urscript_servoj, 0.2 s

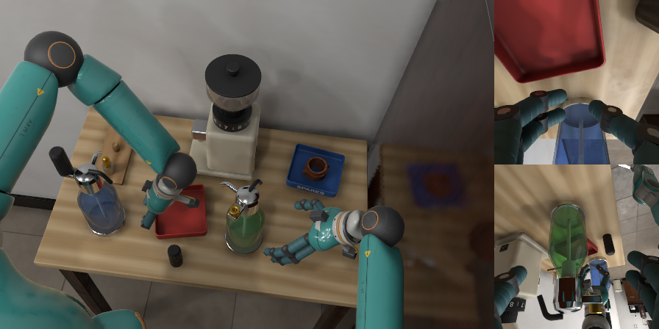R joints 85 38 -56 65 -65 82 18, 533 -10 203, -25 61 -75, -93 -38 0, 110, tips 0 -64 146, 12 63 147, -12 63 147. L joints 114 57 -124 114 -79 67 -74, 362 262 83, -22 30 -93, -79 -61 -1, 23, tips 0 22 144, 12 -18 145, -12 -19 145. Torso joints 463. Base. Camera 164 -258 1142, 37 38 -85, 76 -64 4
servoj([1.4855, 0.6700, -0.9831, 1.1427, -1.1363, 1.4232, 0.3215]) # right
rq_move(33) # right
set_thumb([0.000, -0.064, 0.146]) # right
set_index([0.012, 0.063, 0.147]) # right
set_middle([-0.012, 0.063, 0.147]) # right
servoj([1.9969, 0.9961, -2.1683, 1.9838, -1.3819, 1.1726, -1.2953]) # left
rq_move(208) # left
set_thumb([0.000, 0.022, 0.144]) # left
set_index([0.012, -0.018, 0.145]) # left
set_middle([-0.012, -0.019, 0.145]) # left
set_torso([0.463])
set_base([0.000, 0.000, 0.0000])

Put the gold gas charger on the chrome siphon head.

servoj([1.3629, 0.6821, -0.9277, 1.1950, -1.0884, 1.3046, 0.3228]) # right
rq_move(32) # right
set_thumb([0.000, -0.064, 0.145]) # right
servoj([1.9681, 1.2115, -2.1643, 1.9285, -1.3503, 1.1205, -1.2697]) # left
rq_move(195) # left
set_thumb([0.000, 0.024, 0.145]) # left
set_index([0.012, -0.023, 0.147]) # left
set_middle([-0.012, -0.023, 0.147]) # left
set_base([0.000, 0.000, -0.0002])
